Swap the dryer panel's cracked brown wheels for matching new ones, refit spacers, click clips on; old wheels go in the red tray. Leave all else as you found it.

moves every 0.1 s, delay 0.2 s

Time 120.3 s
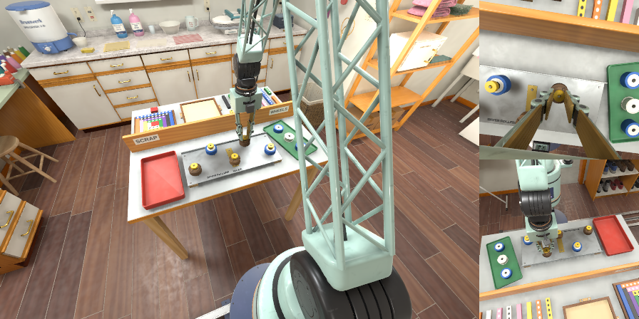C550 R506657427500600500595500533029e520475363

R516478506
R533483512
R542499515
R544510515
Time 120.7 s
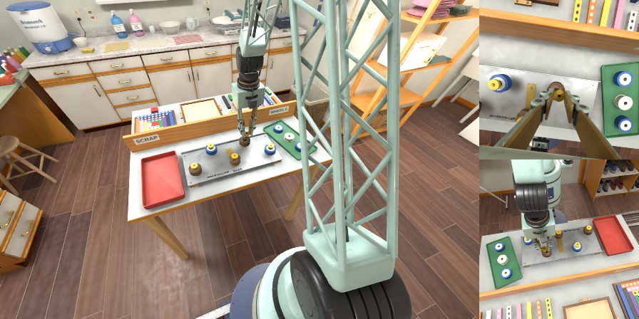C549 R511651429500600500595500533029e523472360

R535525513
R524536508
R512538504
R505533501
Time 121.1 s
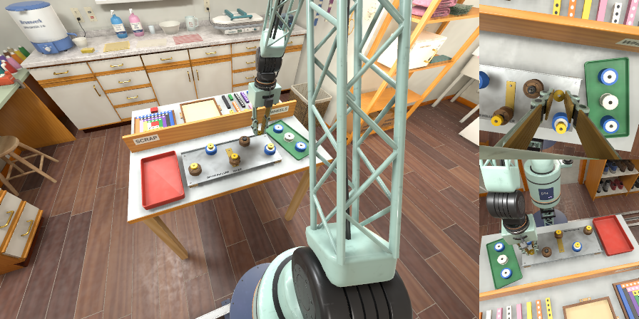C550 R526657434499600499595502533029e533475366

R501523500
R500516500501500500513
hold
R500503500
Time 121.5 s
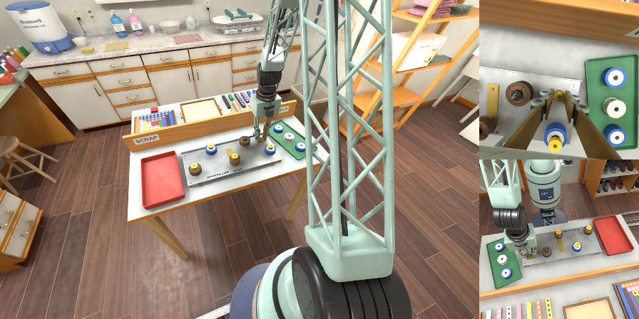C550 R529669435500600499595500533029e534483374

R500500500
hold
hold
hold
